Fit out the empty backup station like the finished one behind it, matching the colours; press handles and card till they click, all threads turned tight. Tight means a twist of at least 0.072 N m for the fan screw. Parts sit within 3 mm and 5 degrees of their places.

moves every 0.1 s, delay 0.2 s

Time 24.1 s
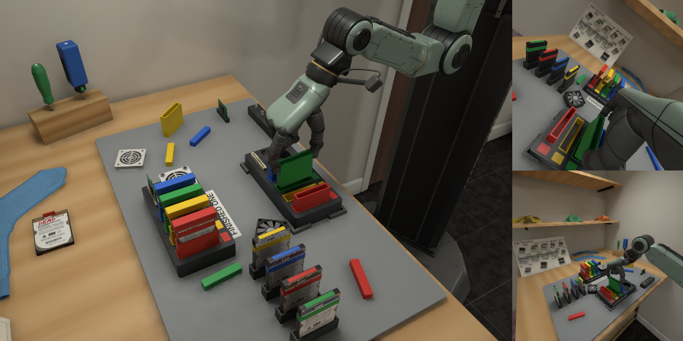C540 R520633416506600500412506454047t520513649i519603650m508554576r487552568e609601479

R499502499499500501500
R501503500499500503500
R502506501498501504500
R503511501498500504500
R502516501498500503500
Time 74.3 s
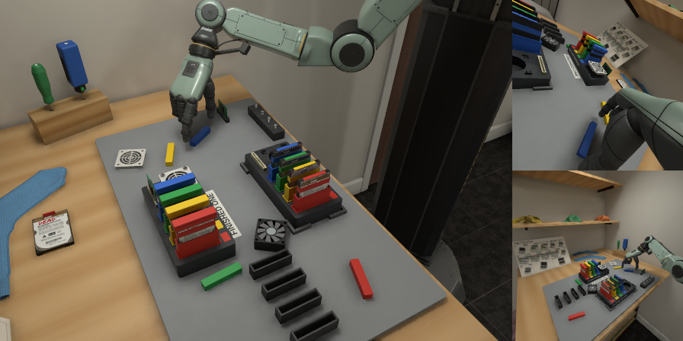C540 R464647470500600500455500411065t519499649i519614650m508552589r487548580e557602484

R501511500t500504500i500495500
R500510500t500504500i500495500
R500508500i500495500
Rt500504500i500495500
R500501500t500504500i500495500
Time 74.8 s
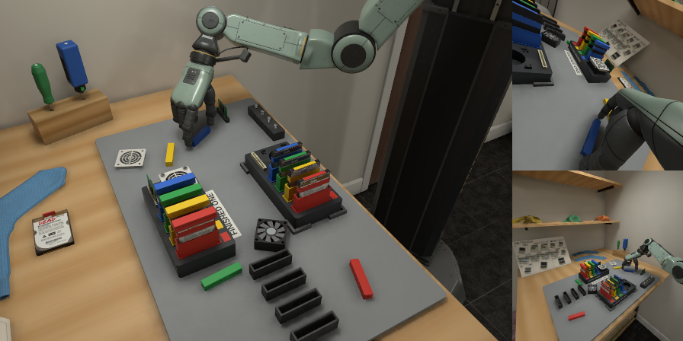C540 R464652469500600500454500411056t519504649i519606650m508552589r487548580e558603484

Ri500495500
Rt500499500i500499500
Rt501506500i501493500m500500499r500500499
Rt501513500i501487500m500500496r500500496
R501499499t501519499i502482499
R502495498m500500496r500500496
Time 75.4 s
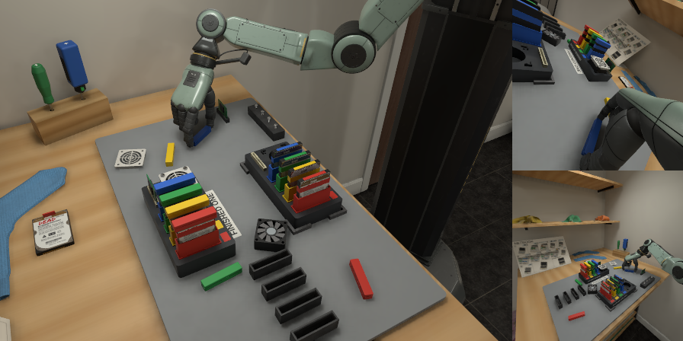C540 R464654469500600500454500411049t520508649i520600650m508552588r487548578e558603484

R505489496500501500500t500520499i501481498m500500496r500500497
R513483488501504501500i501481498m500500496r500500497
R521479480502507503500m500500496r500500497
R526477476503509503500m500500496r500501497
R529477473503510503500
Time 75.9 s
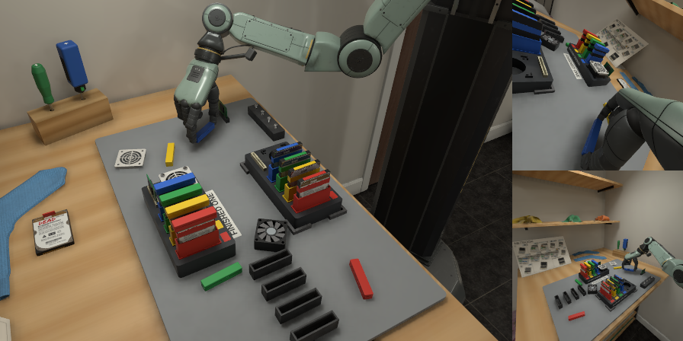C540 R469647465498600502449500414048t519509649i519599650m508553581r487549573e565607481

R531478471503510503500m500500497r500501497
R534478468503511503500
R538477464504513503500m500501498r500501498
R540477462505513503500
R538479464505512502500m500501499r500502499
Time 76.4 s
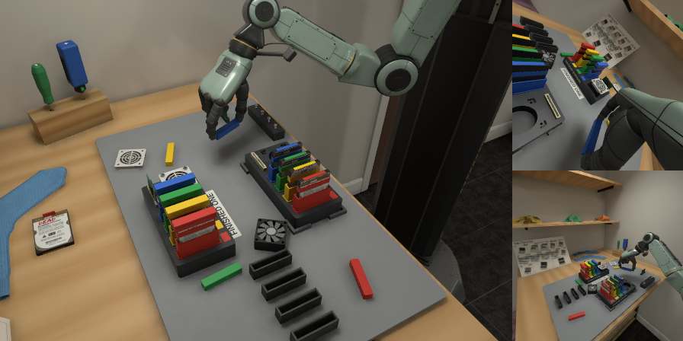C540 R487634448492599510431502427048t519509649i519599650m508553577r487550569e585614473

R535482467504512502500
R532484469504511502500
R531487470504510501500
R530488470504510501500
R527492474503509501500
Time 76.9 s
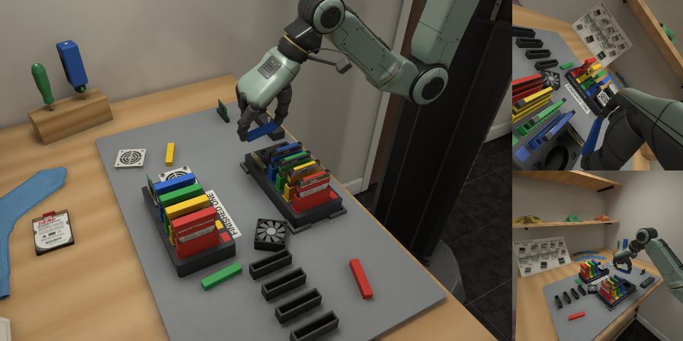C540 R504624432490598520418503443048t519509649i519599650m508554576r487552568e596616470

R521499480503507501500
R513503487502504500500
R506502494
hold
hold
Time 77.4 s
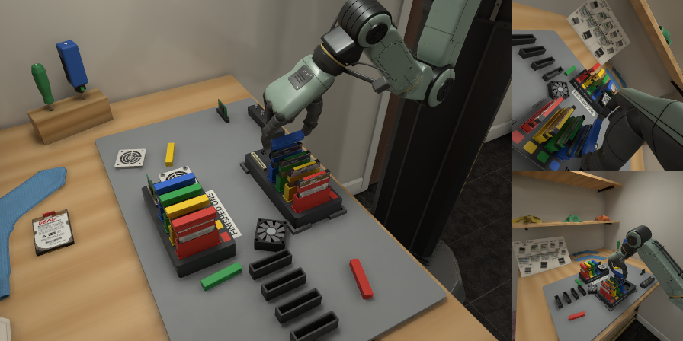C540 R516622421491596526411504455048t519509649i519599650m508554576r487552568e599616467

R500505499500501500500
R501509499501502500500
R501507499
R501503500
R501501503
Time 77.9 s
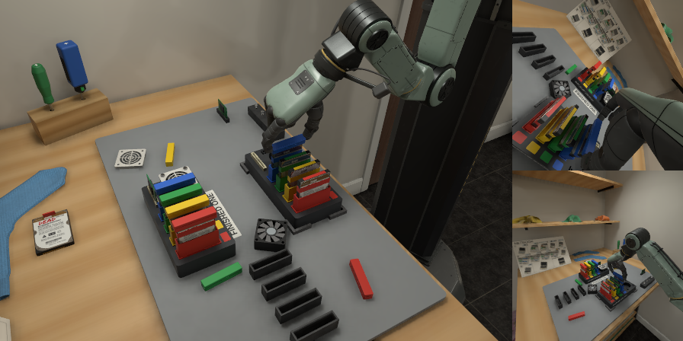C540 R516625421492596527410505456048t519509649i519599650m508554576r487552568e600616468

R501500505499500500500
R500501505493500498500
R499502505486500496500
R498502506483500495500
R498502505484500495500
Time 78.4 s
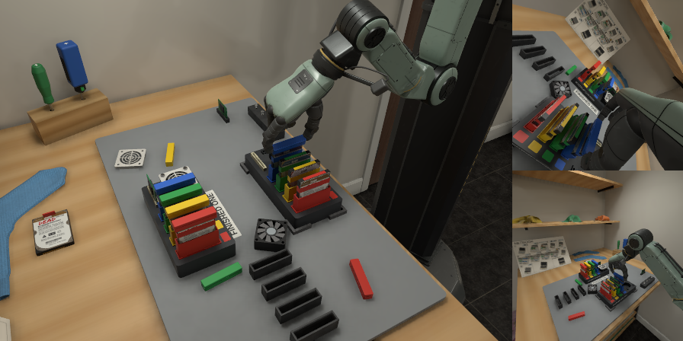C540 R517626422494598520410503456048t519509649i519599650m508554576r487552568e602616469

R499503502490500497500
R499504499
hold
hold
hold
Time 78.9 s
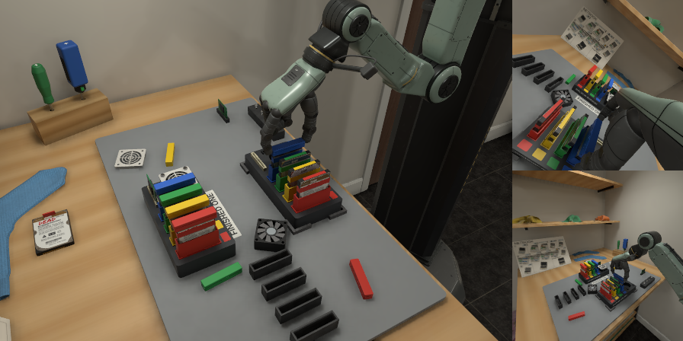C540 R516627423499600501411500455049t519509649i519599650m508554576r487552568e605617473

Rt501515499i502486499
R500501500t500505500i500495500
Rt500499500i500501500
hold
Rt500499500i500501500
hold
Rt500497500i500503500
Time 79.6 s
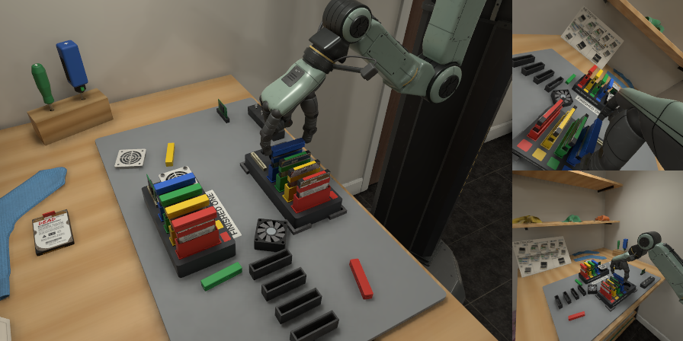C540 R516627423499600501411500455052t519507649i519601650m508554576r487552568e605617473

R500500500t500493500i500509500m500499504r500499503
R500495500t501491500i501512500m500499508r500499506
R501490497500498500500m500498509r500499506
R508488485500491500500t501497500m500500507r500499506
R515488470500483500500t500501500i500501500m500500505r500498505
R522493456500475499500t500501500m500501504r500498505
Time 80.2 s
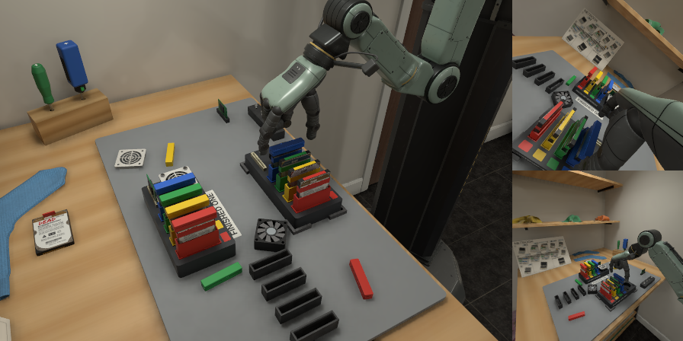C540 R517625421499600501412500453066t519498649i520613650m508552585r487551574e604617472

R526498448499470499500
R527504445499468499500
R527507444499467499500
R527512445499468499500
R527516446499468499500
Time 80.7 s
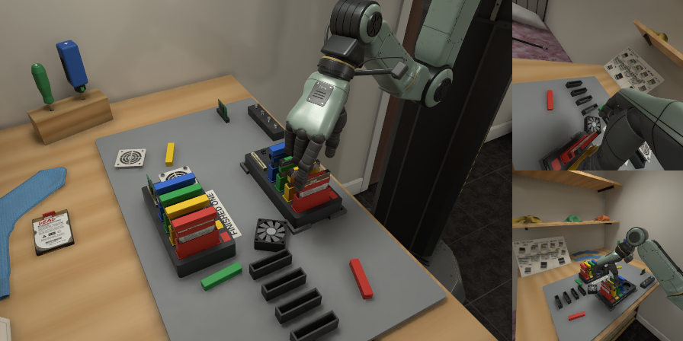C540 R529623396499600501447501415066t519498649i520614650m508553589r487548579e598616467

R527521448499469499500
R525527451498472499500
R520534458498476499500
R515538469498482499500
R509533482499490500500
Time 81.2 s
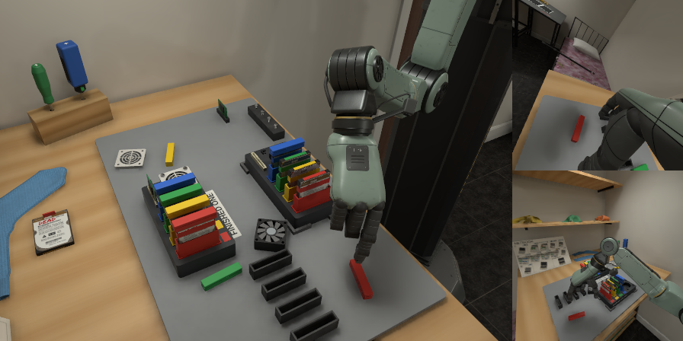C540 R544635367500600501501501400066t519498649i520614650m508553589r487548579e591613456

R504524493499496500500
R501512498
hold
hold
hold
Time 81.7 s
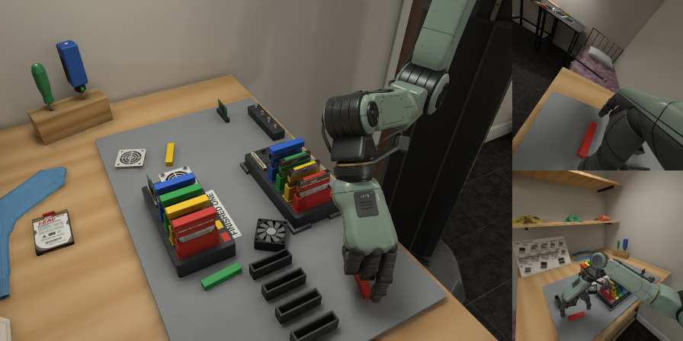C540 R547647360500600500515500401066t519498649i520614650m508553589r487548579e590613453

R500504500t500503500i500497500
R500508500500499500500t500505500i500495500
R500510500t500505500i500495500
R500510500t500505500i500495500
R500510500t500505500i500495500
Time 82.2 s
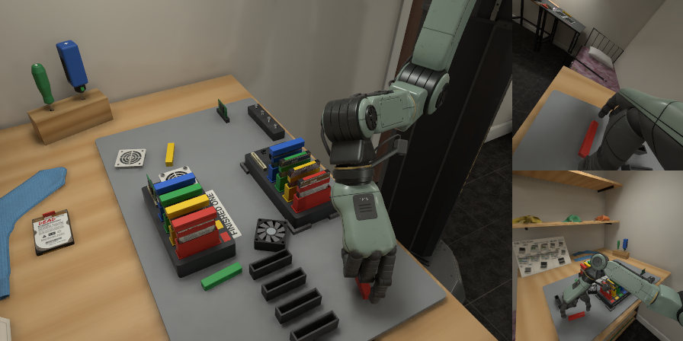C540 R547650360500600500516500401060t520502649i520610650m508553589r487548579e591613453

R500508500i500495500
R500505500t500504500i500495500
Rt500504500i500495500
Rt500504500i500495500
Rt500502500i500497500
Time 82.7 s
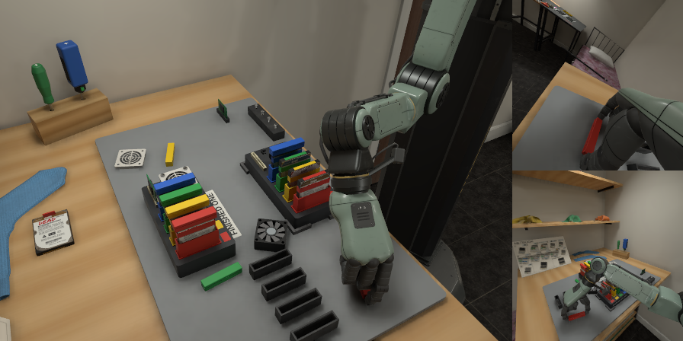C540 R547654360500600500516500401051t520508649i520603650m508553589r487548579e591613454

Rt500509500i500491500m500500498r500500498
Rt500516499i501484499m500500496r500500496
R500499501t501519499i502482499
R500495501500501500500t501520499i502480499m500500496r500500496
R499489504500504501500m500500496r500500497
R494478513500512503500m500500496r500500497
R489469523501522505500i502481498m500500496r500501497
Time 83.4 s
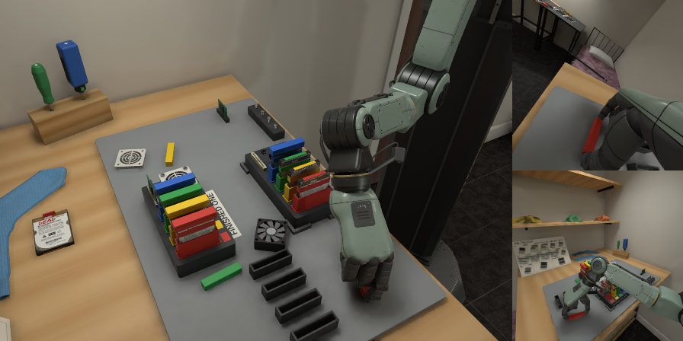C540 R547653361500600500515500401048t519510649i520600650m508553585r487548575e591613454

R487466530502528506500
R485467533503531506500m500500497r500501497
R484470533504532506500m500500497r500501497
R483472533505533506500
R482474533505533506500m500501497r500501498
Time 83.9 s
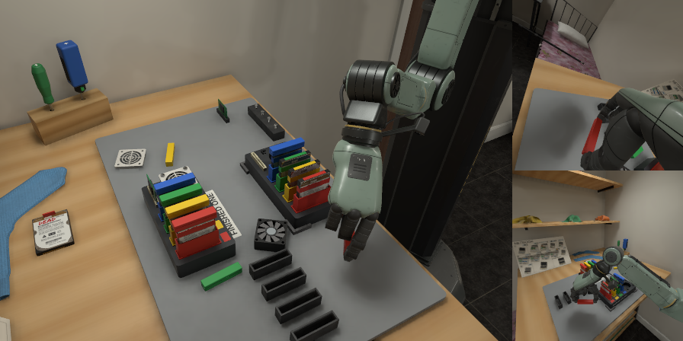C540 R541637373492600504474501403048t519510649i520600650m508553580r487550571e598615462

R483476533506533505500
R483480531507531504500
R484485527507528503500
R488494520506521502500
R493501513504513502500
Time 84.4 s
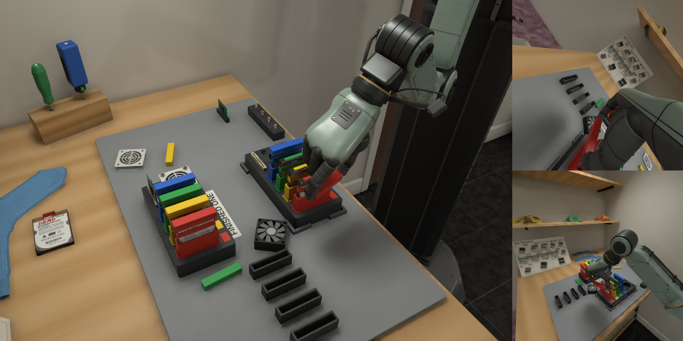C540 R531624392489598518423504436048t519510649i520600650m508554576r487551568e599615461

R497502507503506501500
R499501502
hold
hold
hold
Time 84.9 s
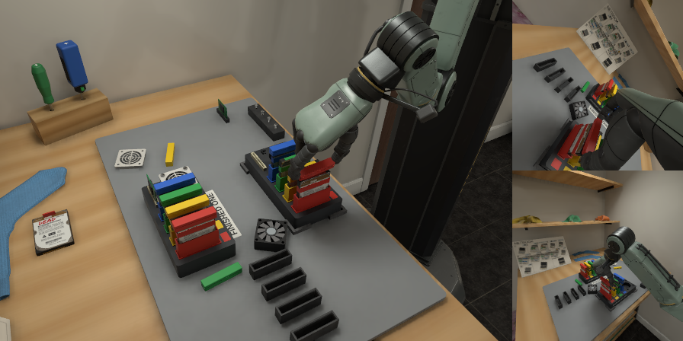C540 R528623399492596526411505455048t519510649i520600650m508554575r487551568e597615458

hold
R501504499500501501500
R501508499501502501500
R501507499
R501504500
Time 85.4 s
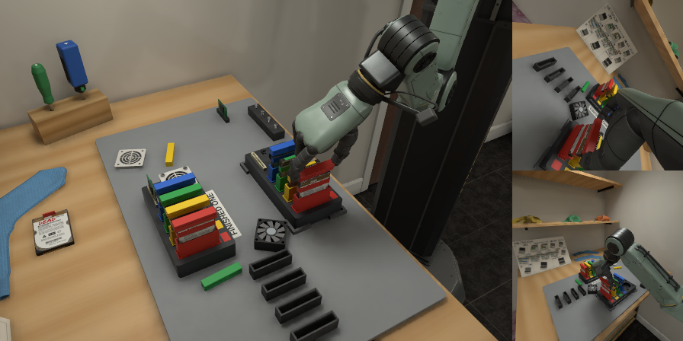C540 R528624398492596527410505456048t519510649i520600650m508554575r487551568e598615459

R501502503
R501501505499500500500
R500501506493500498500
R499501505486500496500t502520498i501481498r499501500
R498501506483500495500
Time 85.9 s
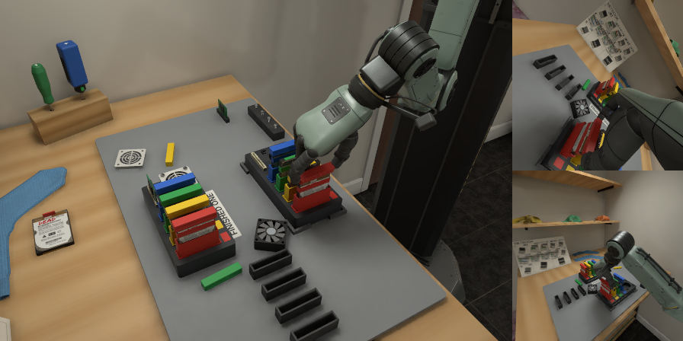C540 R528626399492596526410504456048t519510649i520600650m508554575r487551568e599615460

R498502505484500495500
R499503502490500497500
R499503499496500499500
hold
hold
